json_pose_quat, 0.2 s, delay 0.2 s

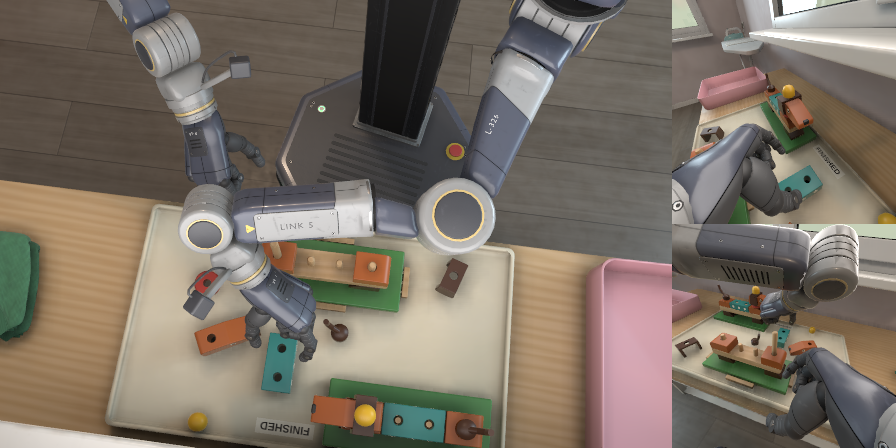R 363 -123 140, -10 49 -87, 98 19 0, 36, tips 15 12 124, 15 82 125, 6 43 74, -10 40 66, -21 39 59. L 580 0 122, 48 3 -88, 6 -100 0, 37, tips 15 -11 124, 15 -82 125, 7 -43 74, -10 -41 66, -21 -39 60. Base. Camera 645 103 1053, -27 -9 -96, -33 94 0
{"right": {"position": [0.363, -0.123, 0.140], "rotation": [0.201, -0.613, -0.746, -0.165], "gripper": 0.036, "thumb": [0.015, 0.012, 0.124], "index": [0.015, 0.082, 0.125], "middle": [0.006, 0.043, 0.074], "ring": [-0.010, 0.040, 0.066], "little": [-0.021, 0.039, 0.059]}, "left": {"position": [0.580, 0.000, 0.122], "rotation": [0.009, -0.968, -0.030, -0.248], "gripper": 0.037, "thumb": [0.015, -0.011, 0.124], "index": [0.015, -0.082, 0.125], "middle": [0.007, -0.043, 0.074], "ring": [-0.010, -0.041, 0.066], "little": [-0.021, -0.039, 0.060]}, "base": [0.000, 0.000, 0.000]}

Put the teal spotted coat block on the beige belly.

{"right": {"gripper": 0.037, "little": [-0.021, 0.039, 0.060]}, "left": {"position": [0.576, -0.006, 0.083], "rotation": [0.026, -0.966, -0.098, -0.240]}}
